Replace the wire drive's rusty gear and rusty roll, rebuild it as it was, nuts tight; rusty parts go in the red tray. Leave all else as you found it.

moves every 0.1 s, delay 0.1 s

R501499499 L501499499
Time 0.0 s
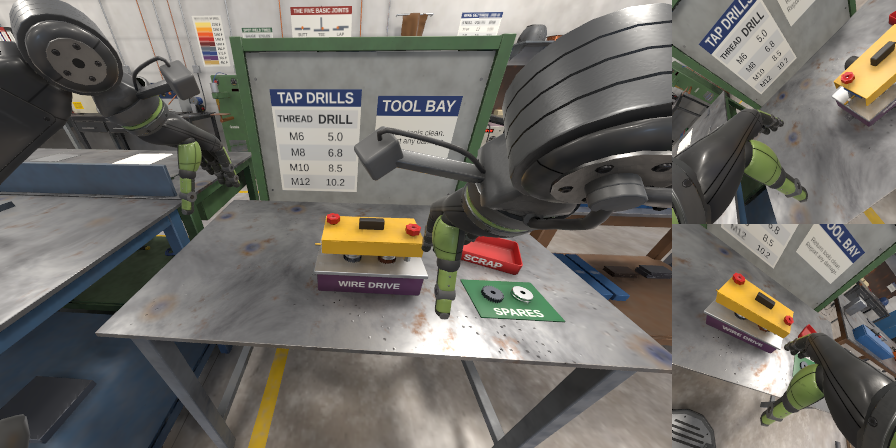C531 R534554310500600499524501597096t515488623i521606624m504606625r487607622l472604602e603515268 L446543349499600499476499403096t515512623i521394624m504394625r487393622l472396602e387537293 E514531

R501497499 L501496499
R501490499e500491500 L501489499e500491500
R501482499e500482500 L501481499e500482500
R501475499e500478500 L502475499e500477500
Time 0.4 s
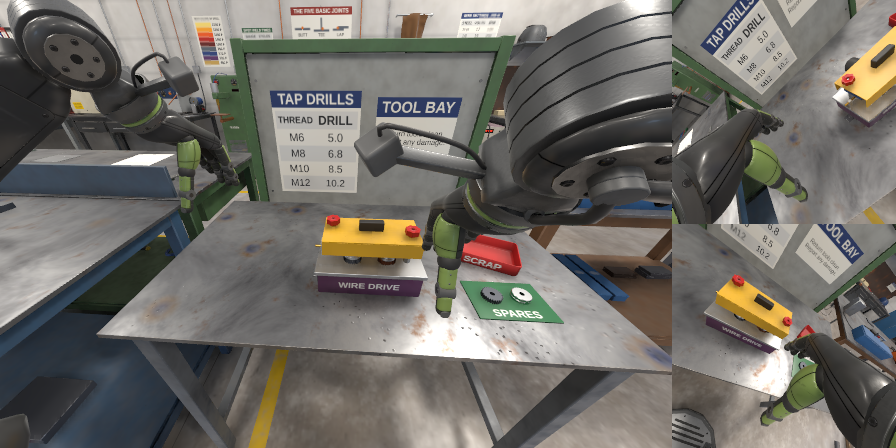C531 R534553310500600499524501597096t515488623i521606624m504606625r487607622l472604602e603516268 L446542349500600499476499403096t515512623i521394624m504394625r487393622l472396602e387538294 E514531

R501475499e500478499 L501475498e501478501
R501477499e500479499 L501476498e501479501
R501480499e500480500 L501479499e500480500
R501482499e500481501 L501481499e499481499
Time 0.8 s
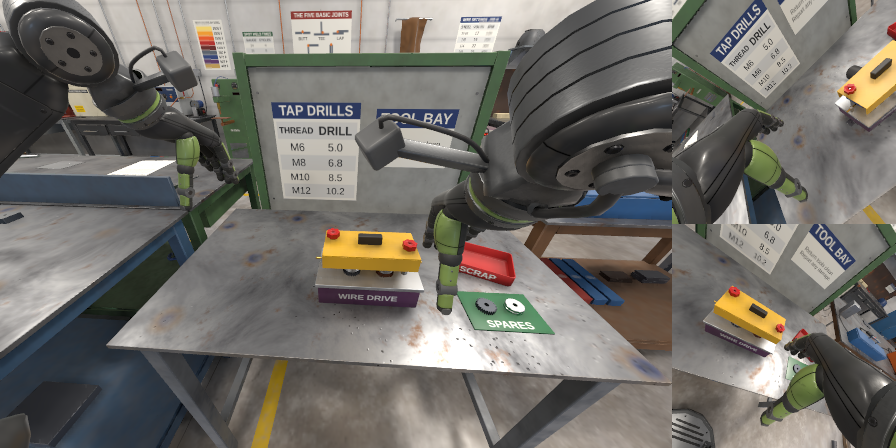C531 R534552310500600499524501597096t515488623i521606624m504606625r487607622l472604602e603515268 L446541349499600499476499403096t515512623i521394624m504394625r487393622l472396602e387538294 E514531

R501487499e501483502 L501486499e498484498
R501494498
hold
hold
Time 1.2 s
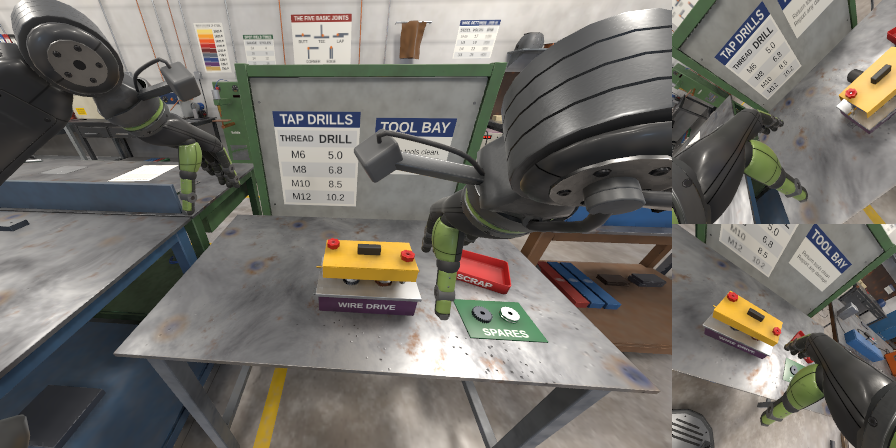C531 R534554309500600499524501597096t515488623i521606624m504606625r487607622l472604602e603515268 L446544349499600499476499403096t515512623i521394624m504394625r487393622l472396602e387537293 E514531

hold
hold
B501498501
B504490506
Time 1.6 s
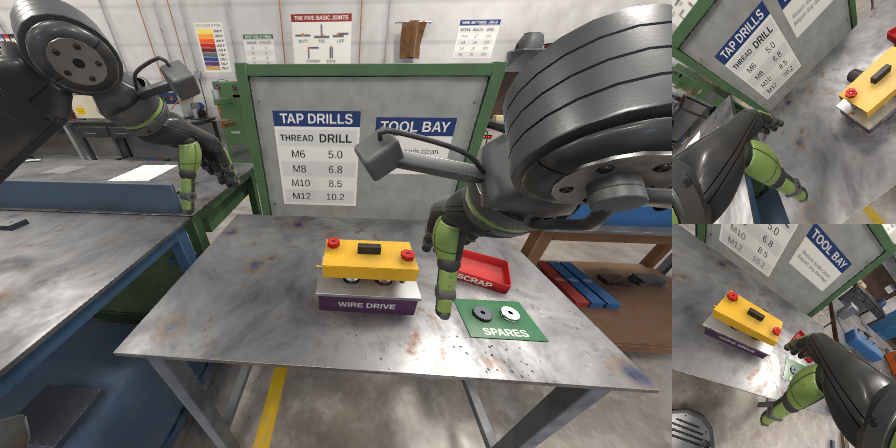C531 R534554309500600499524501597096t515488623i521606624m504606625r487607622l472604602e603515268 L447543349499600499476499403096t515512623i521394624m504394625r487393622l472396602e387537293 E514531

B509478513
B515465521
B519454526
B522448530
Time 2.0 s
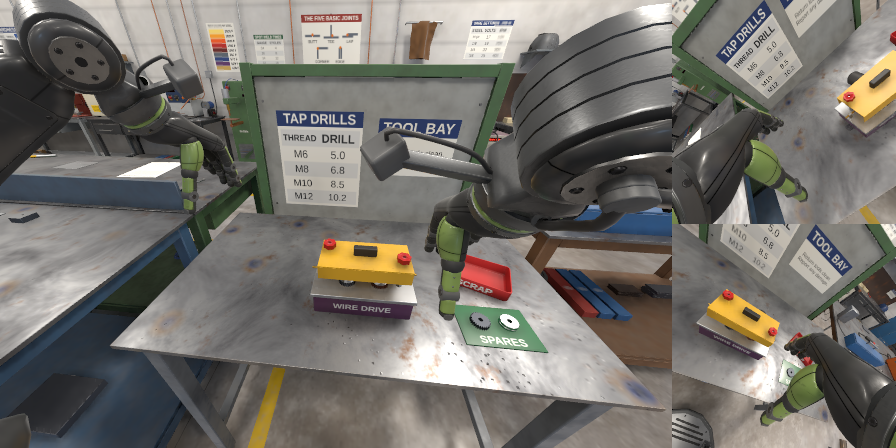C531 R536553309501600499524500597096t515488623i521606624m504606625r487607622l472604602e604515266 L448543348500600499476499403096t515512623i521394624m504394625r487393622l472396602e387537295 E514531

R502500501 B523447530
B521450529
B518457525
B514468519
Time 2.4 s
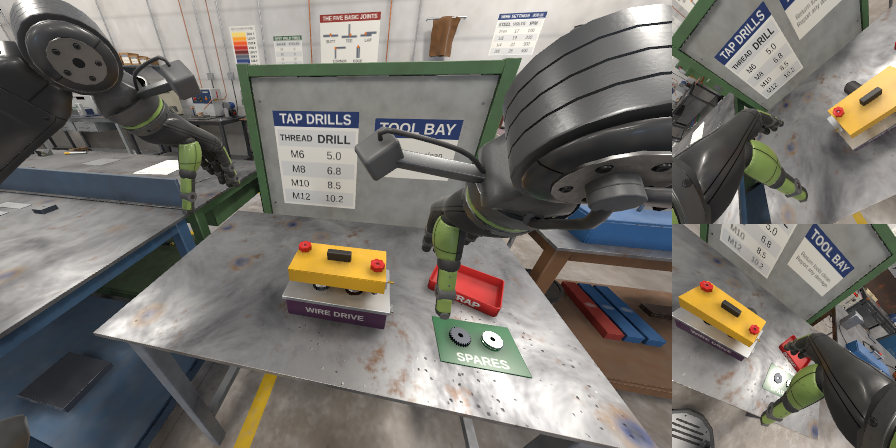C531 R534554310500600499524501597096t515488623i521606624m504606625r487607622l472604602e600515267 L446543349499600499476499403096t515512623i521394624m504394625r487393622l472396602e384537294 E514531

B508481512
hold
hold
hold
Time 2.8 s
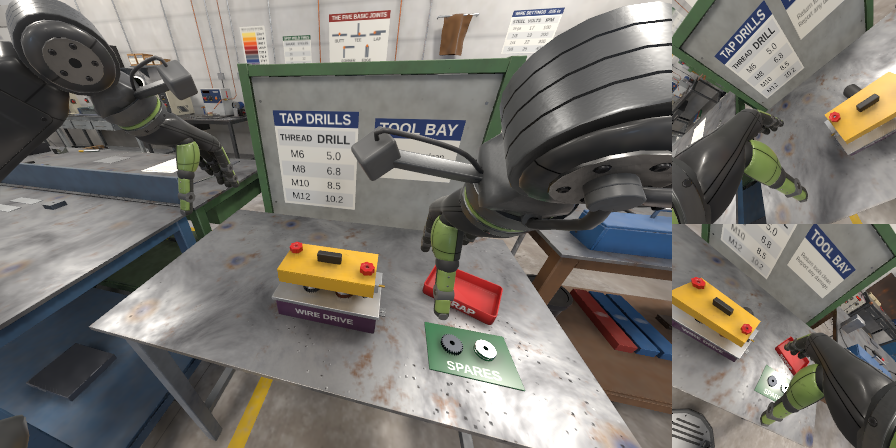C531 R534554309500600499524501597096t515488623i521606624m504606625r487607622l472604602e601515268 L446543348499600499476499403096t515512623i521394624m504394625r487393622l472396602e385537293 E514531

hold
hold
hold
hold
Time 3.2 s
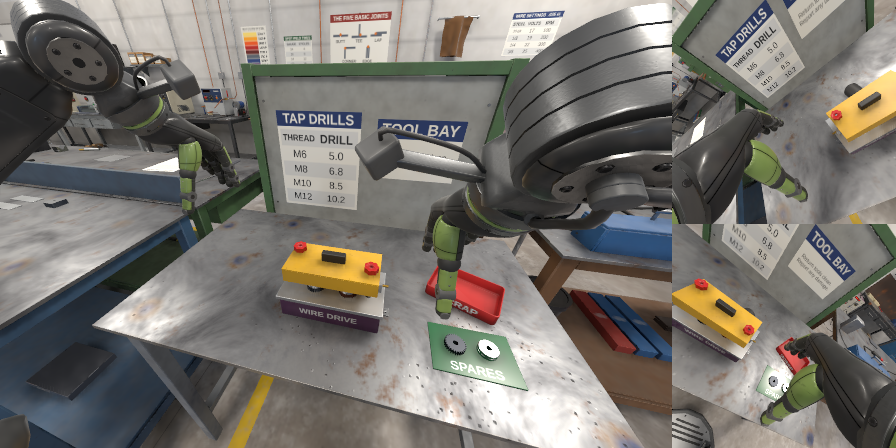C531 R535554310500600499524501597096t515488623i521606624m504606625r487607622l472604602e603515268 L447543349499600499476499403096t515512623i521394624m504394625r487393622l472396602e387537293 E514531

hold
hold
hold
E496502
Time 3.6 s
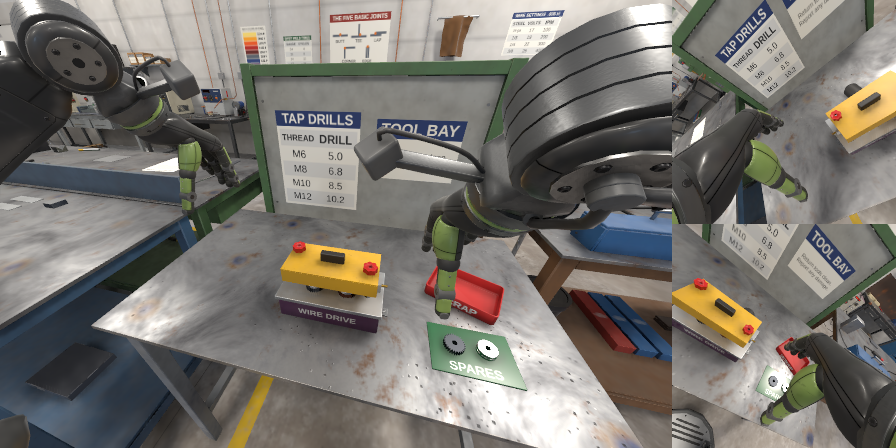C531 R534554310500600499524501597096t515488623i521606624m504606625r487607622l472604602e603515268 L446543349499600499476499403096t515512623i521394624m504394625r487393622l472396602e387537293 E514531

E479513
E458527
E445536
E453530
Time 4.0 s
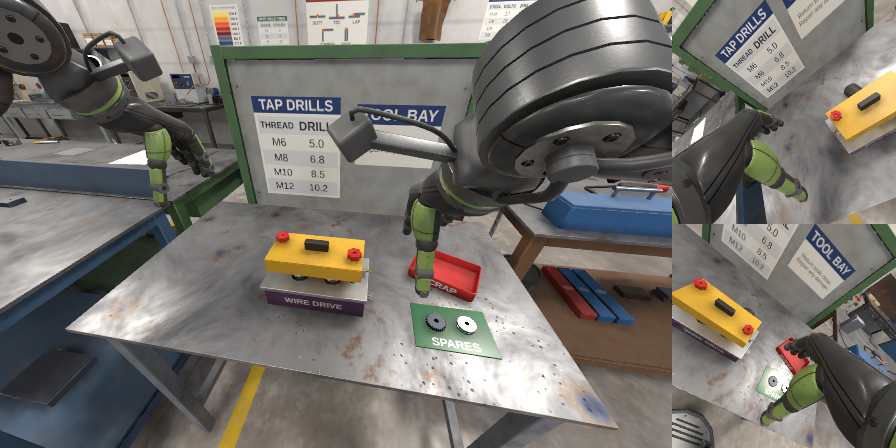C535 R526552313500600499514501599096t515488623i521606624m504606625r487607622l472604602e599514279 L434542343499600499486499401096t515512623i521394624m504394625r487393622l472396602e381536281 E508535

hold
hold
hold
hold
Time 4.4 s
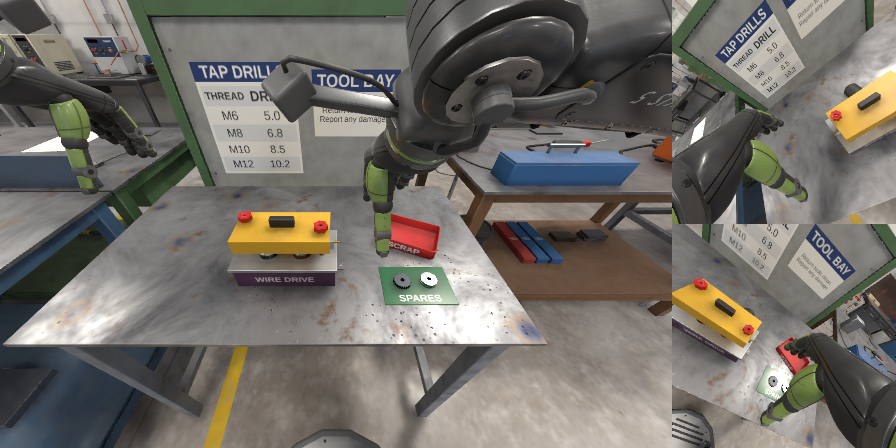C540 R515551316501600499501501600096t515488623i521606624m504606625r487607622l472604602e592512292 L421540334500600499499499400096t515512623i521394624m504394625r487393622l472396602e376535266 E500540

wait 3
Lm500502500
Li498500500m500519499r500511501l500502501
Li496500500m500544485r500542494l502524507
Li495500500m501555462r502564467l506554496
Lm502541456r503551448l507561468
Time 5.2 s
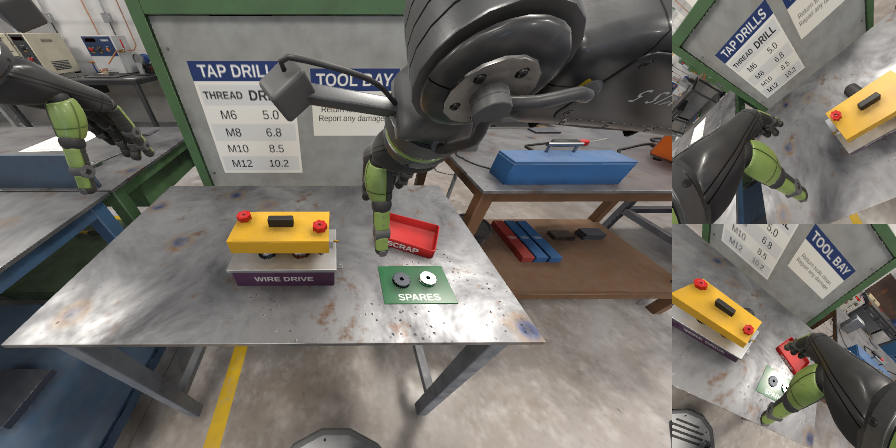C540 R515551316501600499501501600096t515488623i521606624m504606625r487607622l472604602e592512292 L420540334500600499499499400092t515512623i519394624m504416623r487409622l472402605e375535266 E500540

Li498500500l504538454
Lm501504487r501504479l502512463
Lm501501493l500500483
Lr500500495l501499494
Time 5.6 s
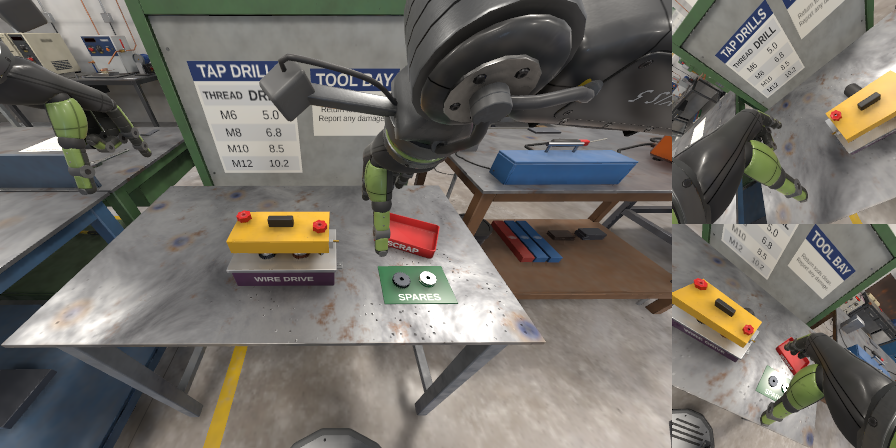C540 R515551316501600499501501600096t515488623i521606624m504606625r487607622l472604602e592512292 L420540334500600499499499400072t515512623i516395624m506456579r490460571l478461565e375535266 E500540

Rm500498500
Ri498500500m500481499r500489501l500498501 Lr500500498
Ri496500500m500456485r500458494l502476507 Lr500499499
Ri495500500m502445462r502437467l506446496
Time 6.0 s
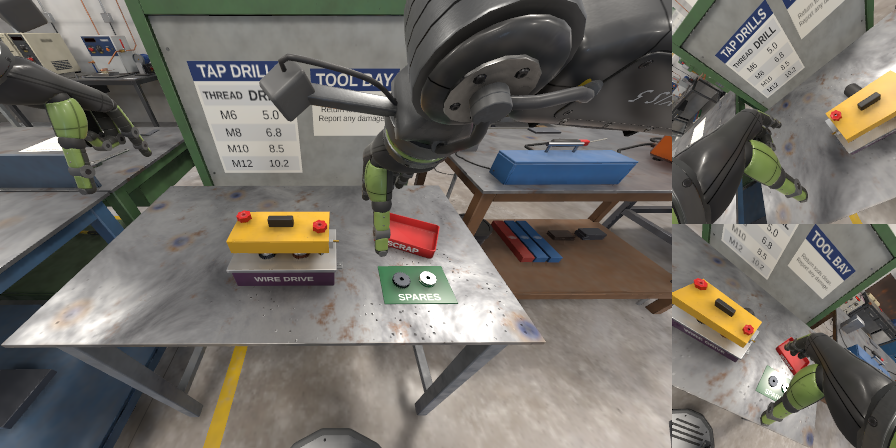C540 R515551316501600499501501600096t515488623i521606624m504601625r487604622l472604603e592512292 L420540334500600499499499400072t515512623i516395624m507457575r490460567l479461559e375535266 E500540

Rm502458456r503449447l507439468
Ri498500500m502482469r502476456l505461455
Rr501496479l501489465
Rm500499494l500501483
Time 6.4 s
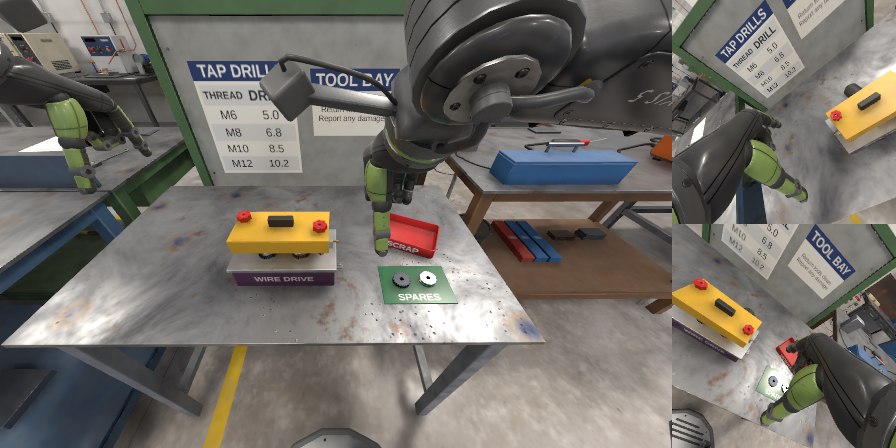C540 R515551316501600499501501600071t515488623i516604624m506544582r490540574l479538577e592512292 L420540334500600499499499400072t515512623i516395624m507457575r490460566l479460559e375535266 E500540

Rm500500495r500500498
R501500499r500501496l501500497
R499501498499500502500
R496503496496500504500r500500498
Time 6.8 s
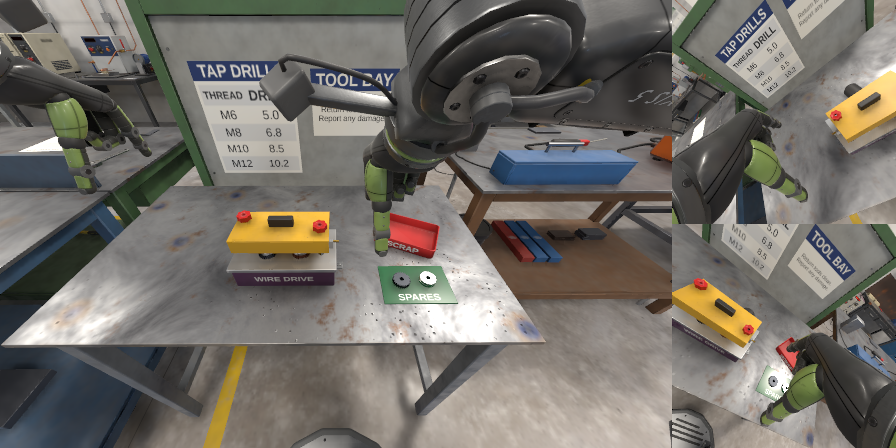C540 R515551316501600499501501600072t515488623i516605624m506544575r490540569l479539560e592512292 L420540334500600499499499400072t515512623i516395624m507457575r490460566l479460559e375535266 E500540

R494506494493500506500r500500499e502503501
R491508492491501509500e503503500
R487509490489502511500e503505502
R484510487486502514500e503507503
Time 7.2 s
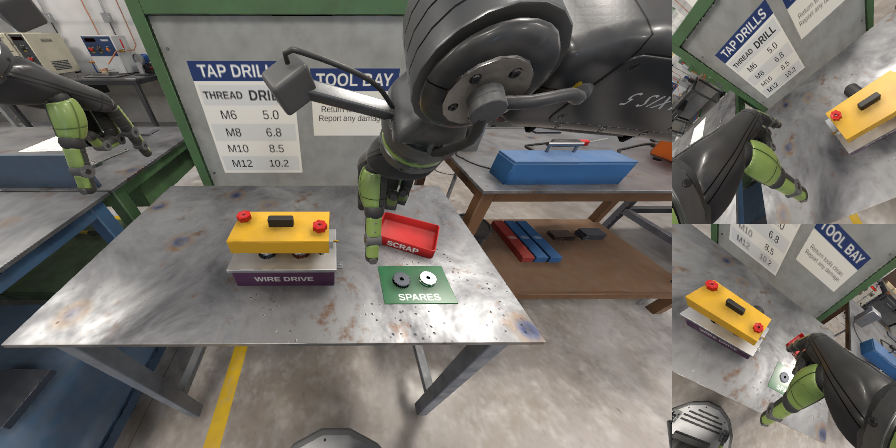C540 R511554314491599490501510599072t515488623i516605624m506544574r490540566l479539560e592514293 L420540334500600499499499400072t515512623i516395624m507457575r490460566l479460559e375535266 E500540

R480509485483503516500e504508504
R478507483480505518500e504509504
R476504482477507521500e505511504
R474499482474510523500e506512504
